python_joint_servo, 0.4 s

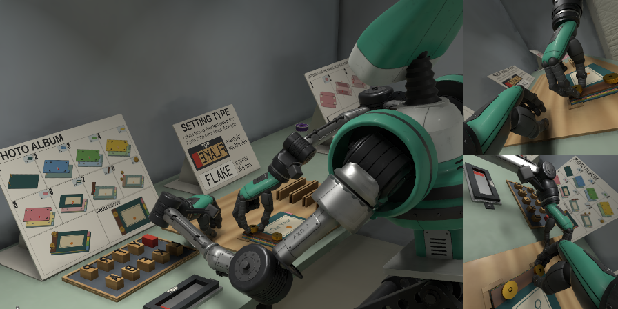R joints 92 35 -96 119 46 -61 60, 448 35 821, 0 1 -100, 81 59 1, 18, tips 14 30 124, 24 62 126, 7 65 126, -10 42 56, -22 41 51. L joints 43 31 -29 82 101 -68 -60, 540 72 806, -4 -51 -86, -25 84 -48, 12, tips 15 -34 124, 21 -61 126, 4 -61 125, -12 -61 122, -28 -64 109. Torso joints 190. Base. Camera -424 1378 1522, 55 -78 -31, -82 -57 0
right.servo_j([1.603, 0.604, -1.684, 2.076, 0.799, -1.064, 1.047])
right.gripper.move(0.018)
right.move_thumb(0.014, 0.030, 0.124)
right.move_index(0.024, 0.062, 0.126)
right.move_middle(0.007, 0.065, 0.126)
right.move_ring(-0.010, 0.042, 0.056)
right.move_little(-0.022, 0.041, 0.051)
left.servo_j([0.747, 0.535, -0.510, 1.429, 1.760, -1.193, -1.051])
left.gripper.move(0.012)
left.move_thumb(0.015, -0.034, 0.124)
left.move_index(0.021, -0.061, 0.126)
left.move_middle(0.004, -0.061, 0.125)
left.move_ring(-0.012, -0.061, 0.122)
left.move_little(-0.028, -0.064, 0.109)
torso.move(0.190)
base.move(0.000, 0.000, 0.000)

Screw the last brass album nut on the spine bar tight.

right.servo_j([1.510, 0.297, -1.610, 1.942, 0.682, -1.772, 1.871])
right.gripper.move(0.003)
right.move_thumb(0.016, 0.036, 0.122)
right.move_index(0.023, 0.058, 0.124)
right.move_middle(0.006, 0.060, 0.123)
right.move_ring(-0.010, 0.043, 0.057)
right.move_little(-0.022, 0.041, 0.052)
left.servo_j([0.743, 0.528, -0.515, 1.414, 1.757, -1.192, -1.063])
left.gripper.move(0.030)
left.move_thumb(0.012, -0.016, 0.127)
left.move_middle(0.004, -0.061, 0.126)
